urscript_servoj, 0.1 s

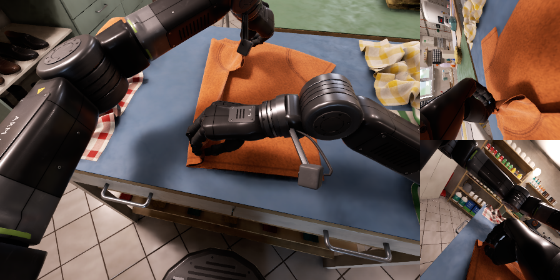R joints 73 34 -61 125 86 -51 -9, 360 64 899, 1 42 -91, 0 91 42, 0, tips 15 42 122, 21 57 125, 4 58 124, -12 54 121, -28 56 109. L joints 99 8 -74 61 60 -65 -32, 716 1 923, 53 35 -77, -34 92 18, 0, tips 17 -47 121, 21 -59 126, 4 -51 124, -12 -49 122, -27 -51 109. Torso joints 172. Base. Head 9 46. Camera 160 15 1240, 55 10 -83, 15 -99 -2
servoj([1.2747, 0.5892, -1.0704, 2.1747, 1.4925, -0.8925, -0.1560]) # right
rq_move(254) # right
set_thumb([0.015, 0.042, 0.122]) # right
set_index([0.021, 0.057, 0.125]) # right
set_middle([0.004, 0.058, 0.124]) # right
set_ring([-0.012, 0.054, 0.121]) # right
set_little([-0.028, 0.056, 0.109]) # right
servoj([1.7222, 0.1406, -1.2924, 1.0673, 1.0386, -1.1269, -0.5536]) # left
rq_move(255) # left
set_thumb([0.017, -0.047, 0.121]) # left
set_index([0.021, -0.059, 0.126]) # left
set_middle([0.004, -0.051, 0.124]) # left
set_ring([-0.012, -0.049, 0.122]) # left
set_little([-0.027, -0.051, 0.109]) # left
set_torso([0.172])
set_base([0.000, 0.000, 0.0000])
set_head([0.1505, 0.7981])

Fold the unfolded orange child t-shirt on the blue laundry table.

servoj([1.2307, 0.6235, -1.0526, 2.1824, 1.5229, -0.8627, -0.2069]) # right
rq_move(255) # right
set_thumb([0.016, 0.046, 0.121]) # right
set_index([0.020, 0.053, 0.123]) # right
set_middle([0.004, 0.057, 0.124]) # right
set_ring([-0.012, 0.055, 0.121]) # right
set_little([-0.028, 0.057, 0.109]) # right
servoj([1.7104, 0.0972, -1.3137, 1.0389, 0.9984, -1.1123, -0.5253]) # left
set_thumb([0.020, -0.070, 0.108]) # left
set_index([0.020, -0.037, 0.117]) # left
set_middle([0.005, -0.045, 0.121]) # left
set_torso([0.170])
set_base([0.000, 0.000, 0.0022])
set_head([0.1480, 0.7980])
